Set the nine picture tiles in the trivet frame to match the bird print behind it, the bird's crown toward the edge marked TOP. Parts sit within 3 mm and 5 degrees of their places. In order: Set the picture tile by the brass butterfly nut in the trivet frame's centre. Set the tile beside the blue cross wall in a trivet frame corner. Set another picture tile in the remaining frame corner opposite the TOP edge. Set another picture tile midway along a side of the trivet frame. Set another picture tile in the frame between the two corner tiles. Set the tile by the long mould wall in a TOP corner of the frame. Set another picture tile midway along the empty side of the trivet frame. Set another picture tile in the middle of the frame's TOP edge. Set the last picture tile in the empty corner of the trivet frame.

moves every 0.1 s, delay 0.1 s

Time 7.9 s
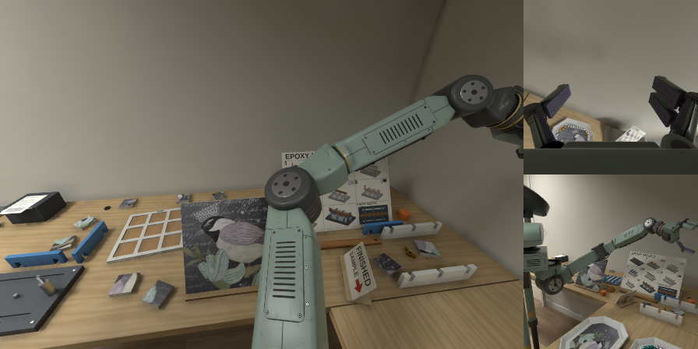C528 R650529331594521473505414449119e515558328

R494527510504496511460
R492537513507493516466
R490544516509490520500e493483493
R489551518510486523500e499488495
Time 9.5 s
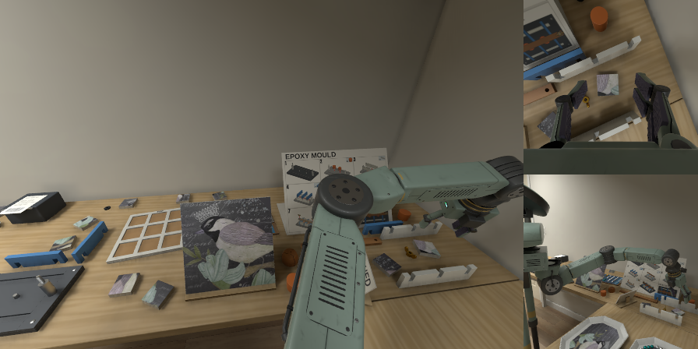C528 R637609359516591539595496470076e536560324

R499512502501498503500
R500506501
hold
hold
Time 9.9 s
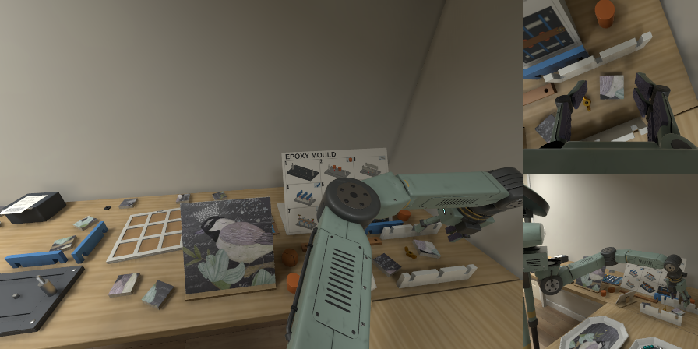C528 R636614360511591540596500472076e540562323

hold
R500505500
R501510499
R501517499500499500500
R502519499500498500500
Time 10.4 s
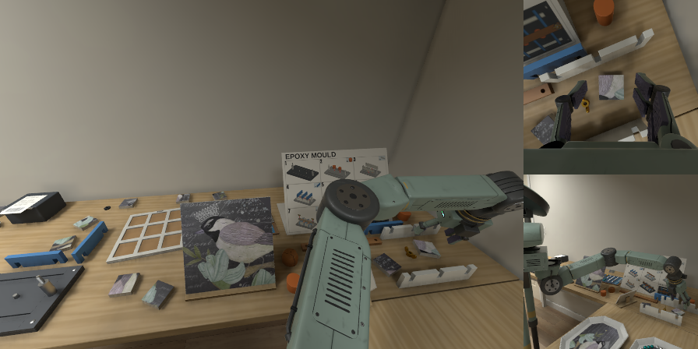C528 R637617360512591540596500473076e540563324

R501515499
R501510500
R500504500
R500502500
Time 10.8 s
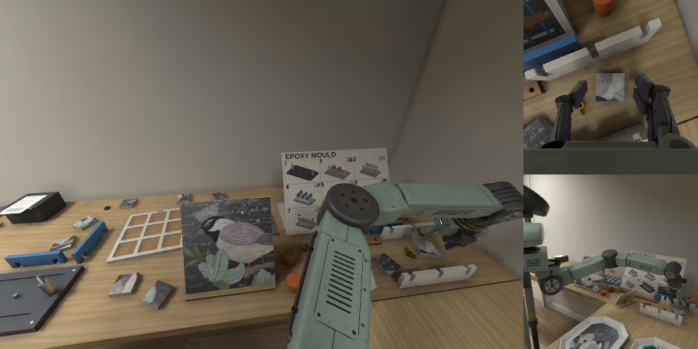C528 R637622360511591541597500474076e541565324

hold
hold
R499504500500499499500
R499508500
R499511501501499500500
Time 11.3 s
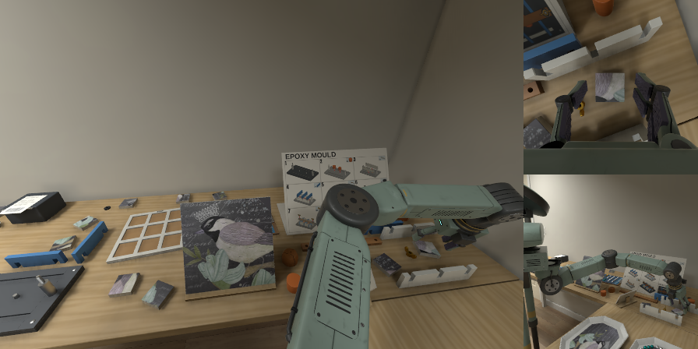C528 R637624360511591541597499475076e540566325

R500511500
R500509499
R500507500500500500470
R500504500
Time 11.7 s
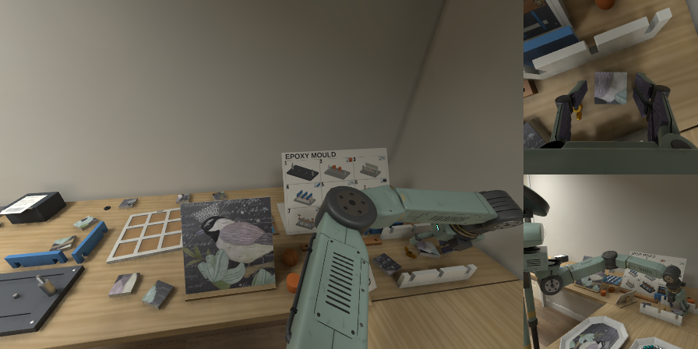C528 R637627359511590542597500475076e540567325

hold
hold
R500500500
hold
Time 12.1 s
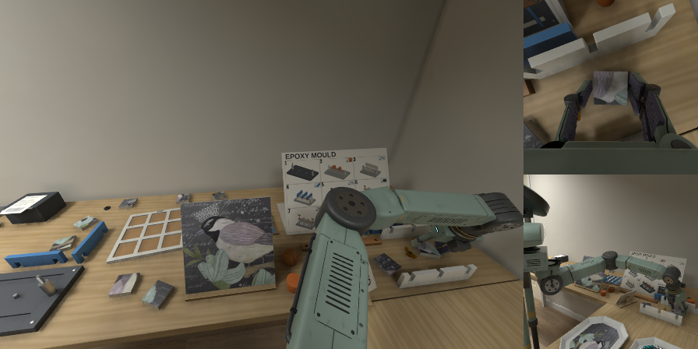C528 R637628359511590542597500475056e540568325

hold
hold
hold
R500495500
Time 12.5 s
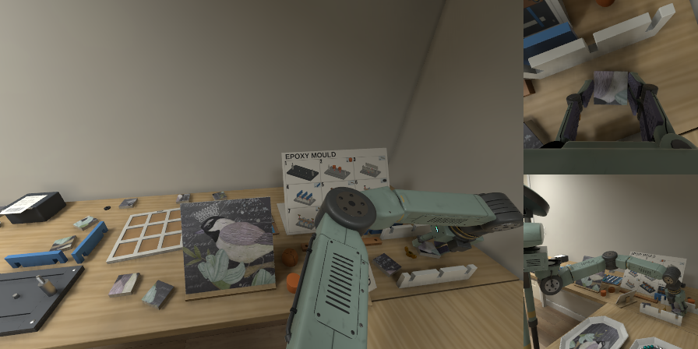C528 R637628359511590542597500475055e540568325

R500488500
R500477500500502499500
R499468500502505499500
R498457500504511497500
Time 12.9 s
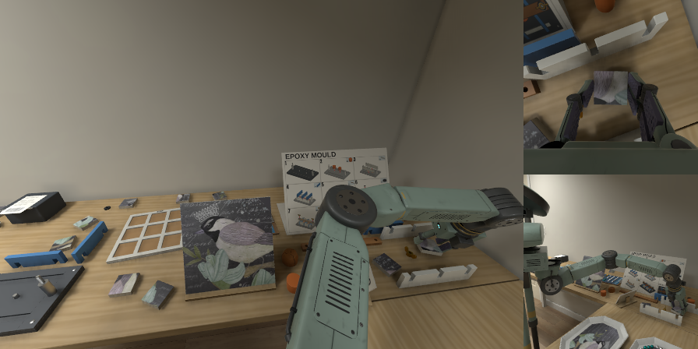C528 R637624359512590541597499475055e540566325

R498448499507516496500
R497443498510520494500e468480503
R497442497512522494500e466491506
R497442497514524494500e466501508
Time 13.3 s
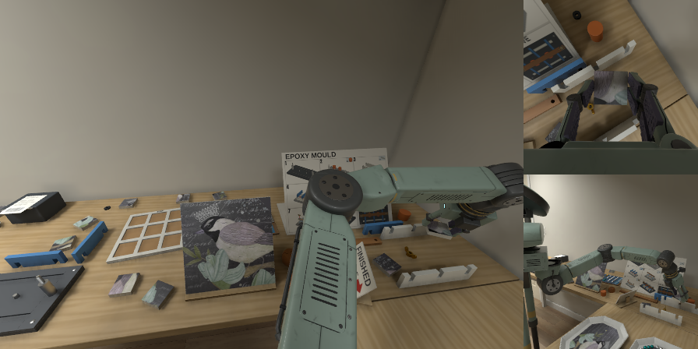C528 R636603359526585546589497454055e530557325

R496440497517524494500e467503507
R496442496518522494500
R495444493518519495500e472496501
R492452486517516496500e476502502
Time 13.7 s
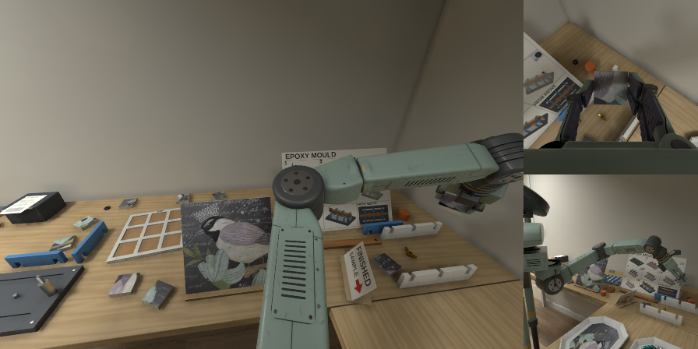C528 R634579358550570551569504428055e516557328

R489467480513512497500e479503502
R489483479509507498500
R491495482505504499500
R495501489
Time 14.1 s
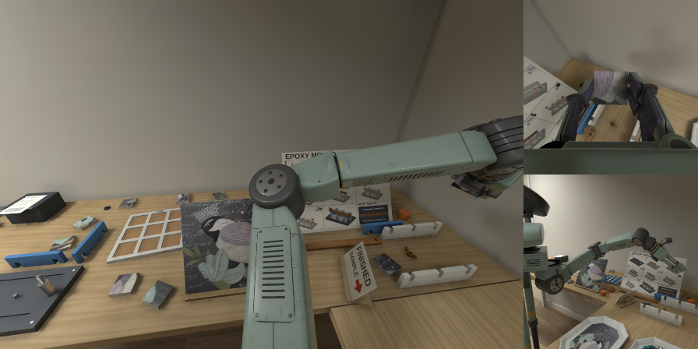C528 R630563350562557554555517418055e507556328

hold
hold
hold
hold
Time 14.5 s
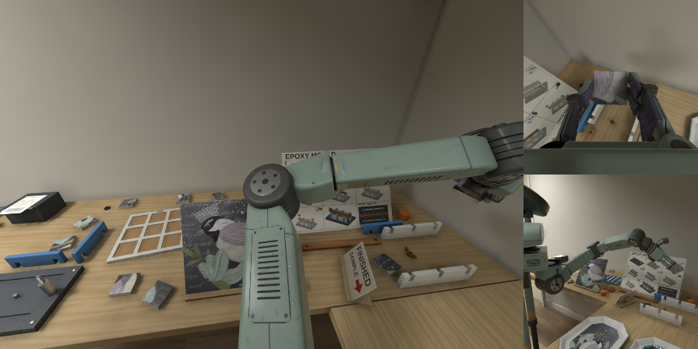C528 R629563348563556554554518418055e505556328

B499502502
B498505504
B497510507
B495514510
B494517513
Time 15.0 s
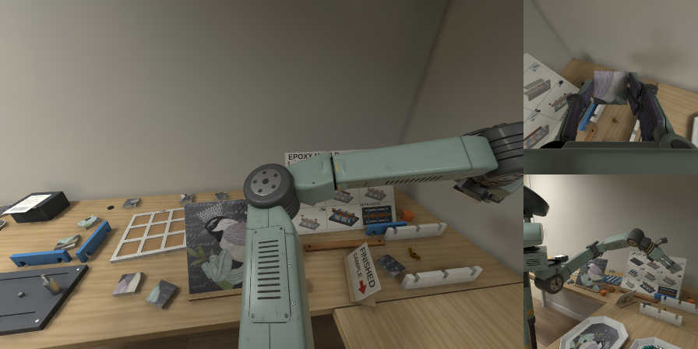C528 R629564348563556554554518418055e504556328

B493521516
B492525519
B491527522
B490530524
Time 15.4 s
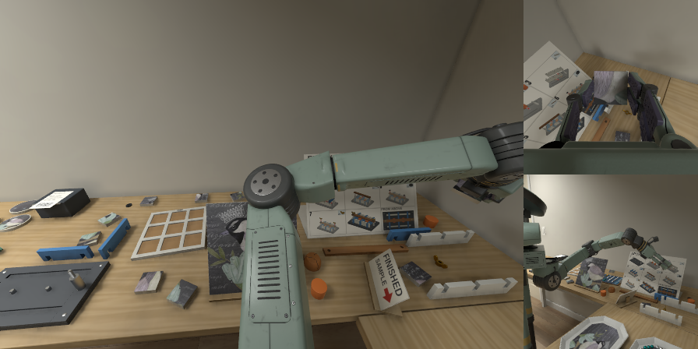C528 R629564348563556554554518418055e505556328

B488534526
B487537528
B487538530
B486540532
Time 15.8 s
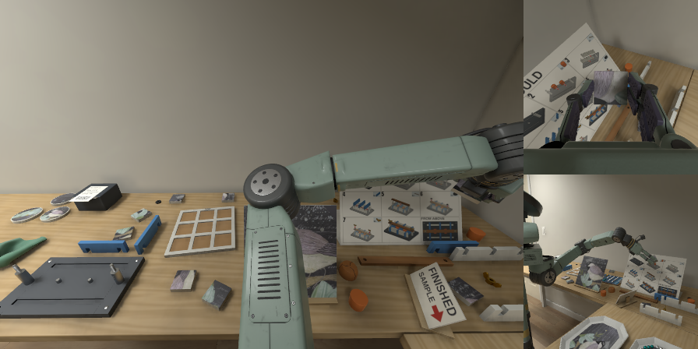C528 R629563348563556554554518418055e505556328

B486542533
B485543533
B485544534
B484545535
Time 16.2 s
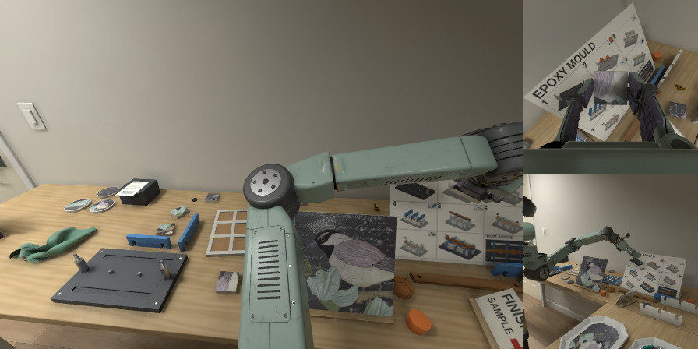C528 R629564348563556553554518418055e505556328

B484545535
B484545535
B484545535
B484545536
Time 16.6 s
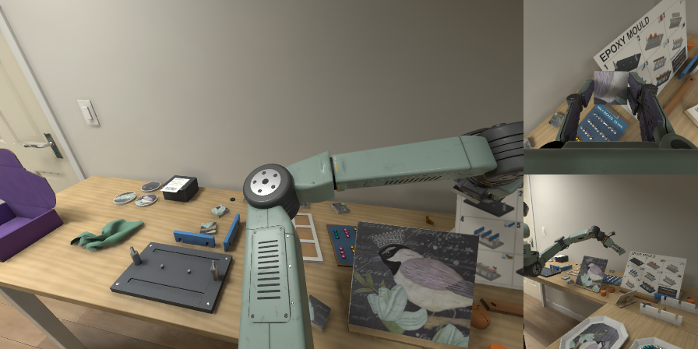C528 R629563348563556553554518418055e505556328

B485544535
B486542533
B486542532
B487539530
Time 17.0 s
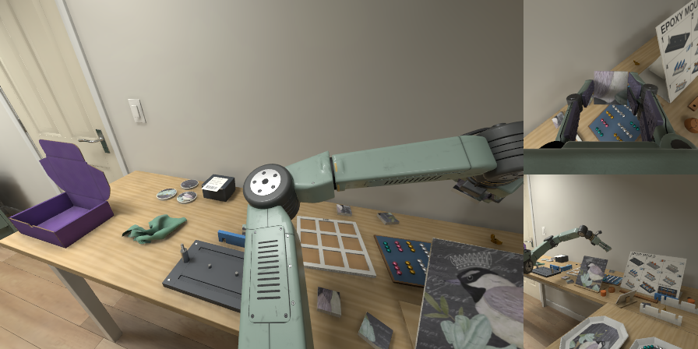C528 R629564348563556553554518418055e504556328

B487536528
B488533526
B489531524
B491528522
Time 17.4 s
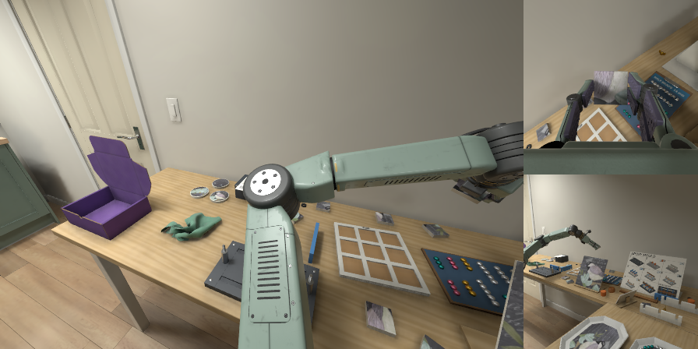C528 R629564348563556553554518418055e504556328

B492525519
B493522517
B494519514
B495514511
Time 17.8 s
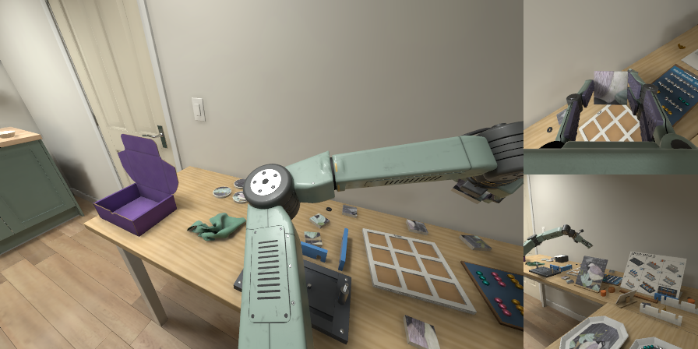C528 R629564348563556553554518418055e505556328

B497510508
B498507505
hold
hold
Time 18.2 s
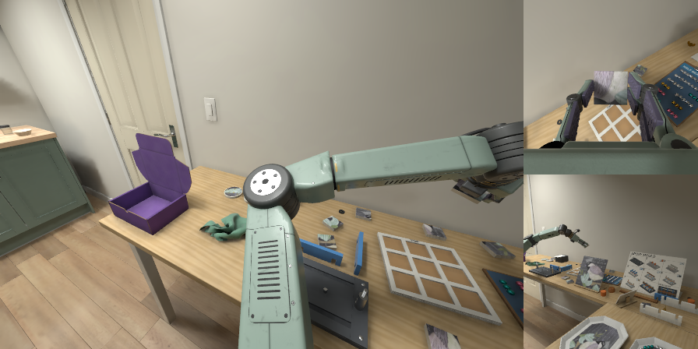C528 R629563348563556553554518418055e505556328

hold
hold
hold
R497502496500501501500
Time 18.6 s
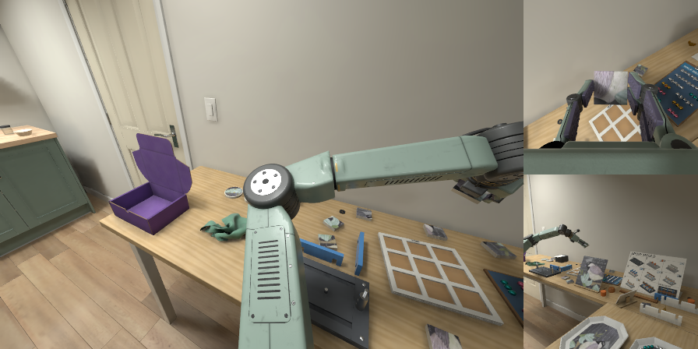C528 R629564348563556554554518418055e505556328

R494506491499503503500
R490512486498505506500
R488518484497508510500
R489530487496513514500
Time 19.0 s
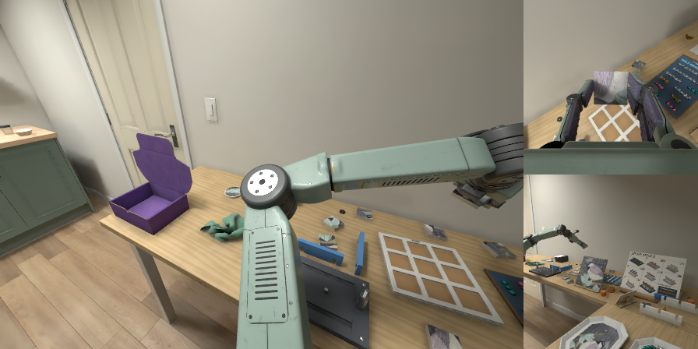C528 R626566344563559550550519415055e503557328

R492541491494518517500
R495549496492523519500
R497552498490527520500
R499554500489529518500
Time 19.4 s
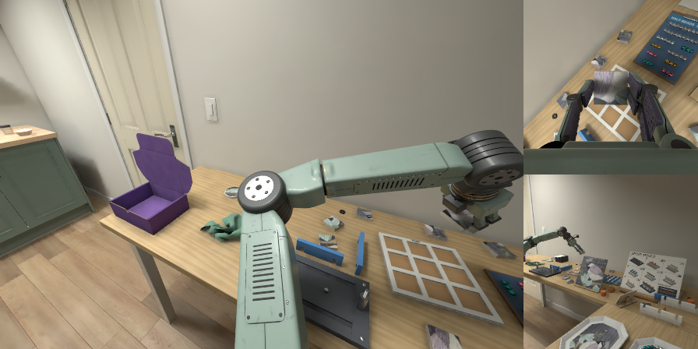C528 R623581340557576531523521405055e502562330

R500553501489529514500
R500552501490526510500
R500545501492521507500
R500536501495514504500
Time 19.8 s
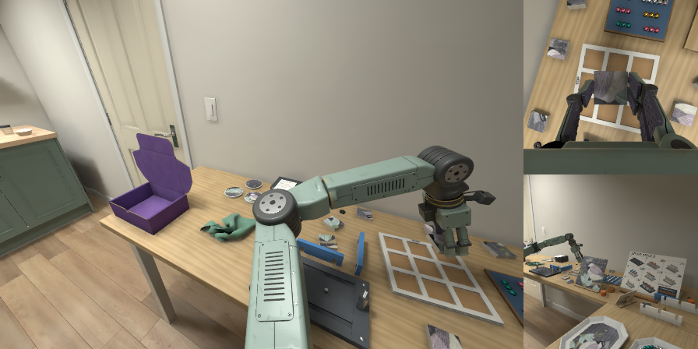C528 R622604340545589496480506402055e509576333

R500529501497508503500
R500519501499503501500
R500512501
R500506500
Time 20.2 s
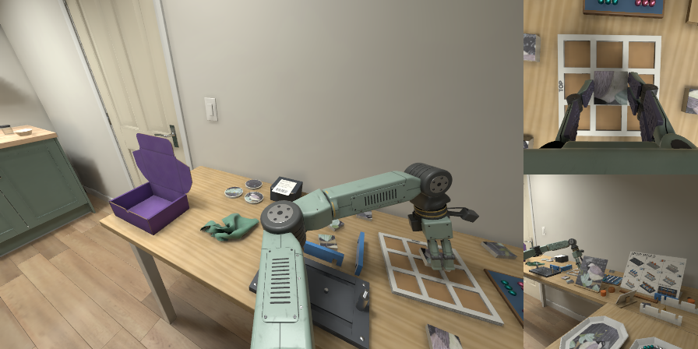C528 R623617341540591485466499406055e512583334

R500503500
hold
hold
hold
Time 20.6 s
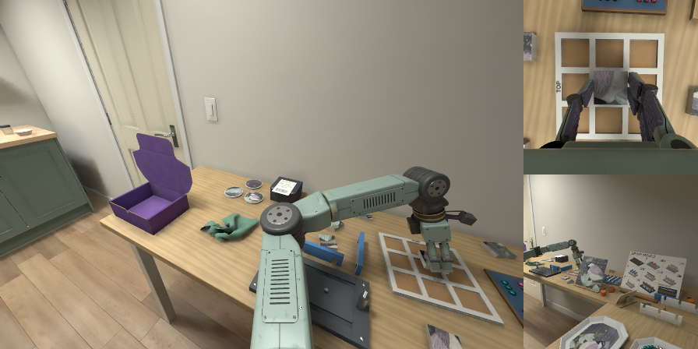C528 R623619341540591485466500406055e512584334

R500504501
R500508502e501508501
R500510502
R501508501
R501508500
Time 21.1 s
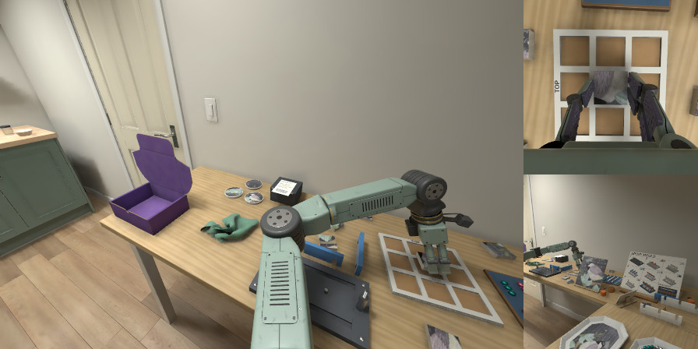C528 R623622341540591485466500406055e512587334

R500507500
R500506500
R500506501
R500505500
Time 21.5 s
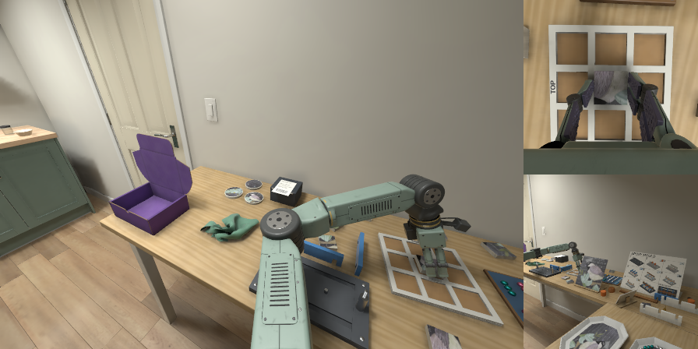C528 R623625341540591486466500406055e512588334

R500504500
hold
hold
R500502500501500500511
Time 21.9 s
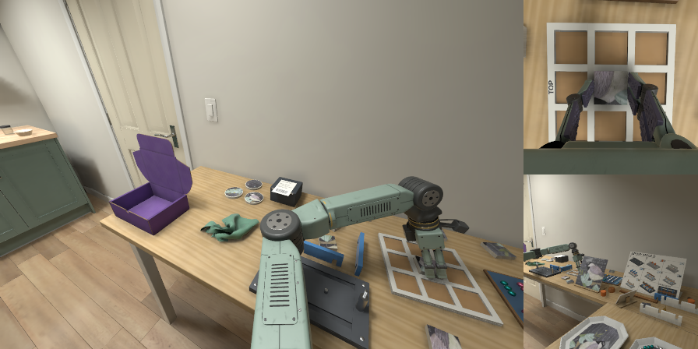C528 R623626342540591485466500406055e512589334

hold
R500501500
R500500499
R500494499
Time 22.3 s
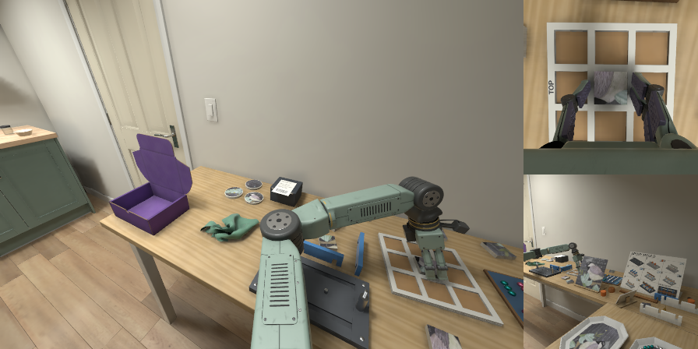C528 R623626342540591486466500406066e512589334

R499487500500500500510
R499478500500498501500
R497470501501494501500
R490464502507487499500
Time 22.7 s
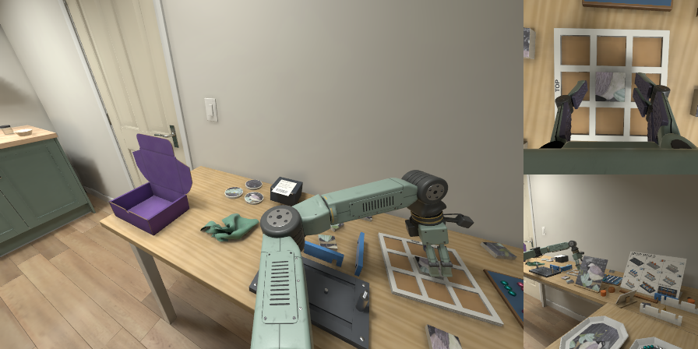C528 R623620341540591487468500405076e512586334

R480464505513481496500
R470470507518477492500
R465480509520474488500
R462490510519473486500e447492490
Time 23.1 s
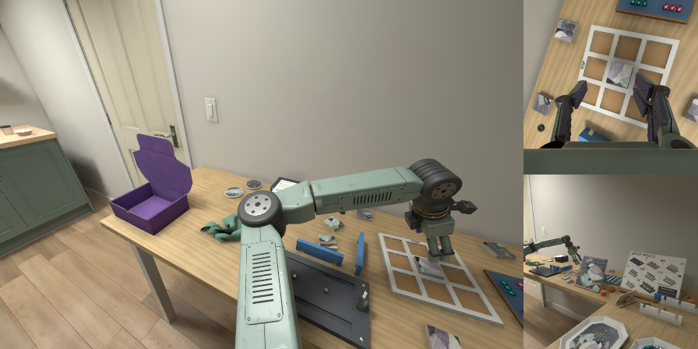C528 R613606344546587518497522402076e500575333

R460495511516473485500
R456498513508472484500
R454499515500472485500
R451500518493471486500
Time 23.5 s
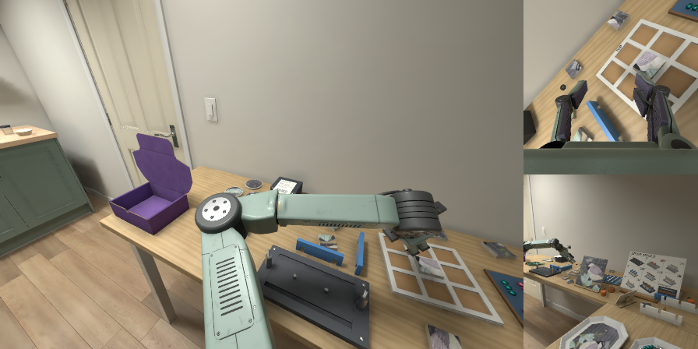C528 R596604349549570551541534415076e479573328

R450500519489470487500
R453501519484472491500
R456503519478474496500
R462506518473477501500
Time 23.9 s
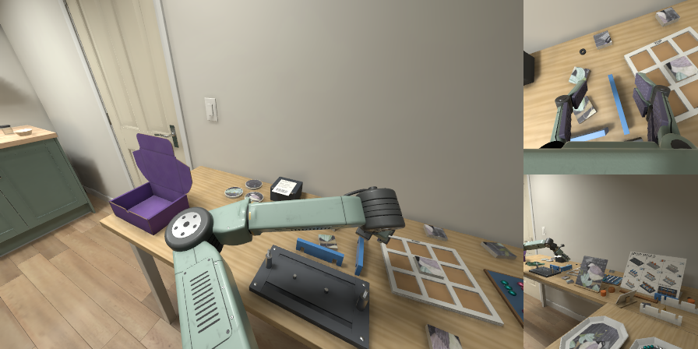C528 R576604357538573557576511436076e465579324

R467510516470479505500
R472515515468481509500
R476519514469482510500
R482523511473484510500
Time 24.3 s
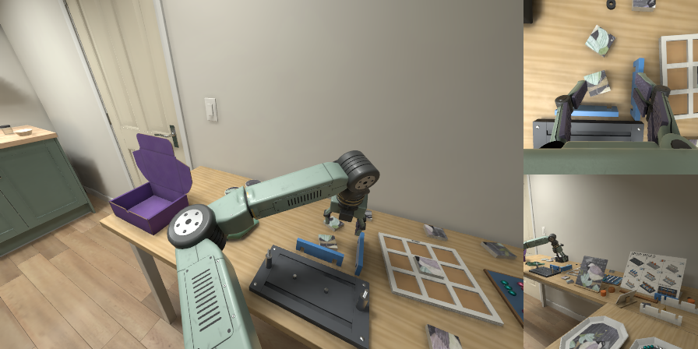C528 R562609364518594529591495460076e467577324

R486527508478485510500e522497509
R491527505485488508500e515493505
R495523503491491506500e510495503
R498517502496494503500
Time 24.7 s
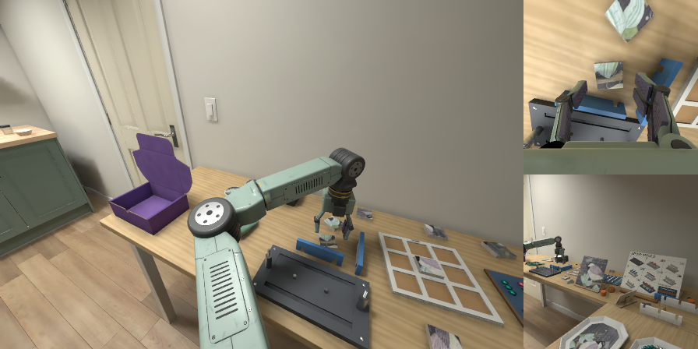C528 R557620367501600501598499481076e476575328

R500512501499496501500
hold
R500501500500500500500
hold
